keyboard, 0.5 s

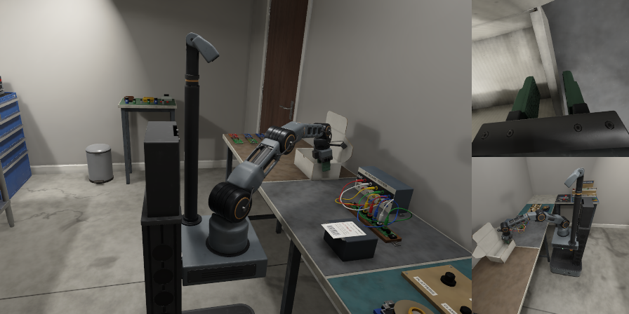R 463 528 1361, 24 97 5, 17 1 -99, 36. Base. Camera 598, 2 35 94, 100 -6 0

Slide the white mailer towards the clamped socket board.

> x8
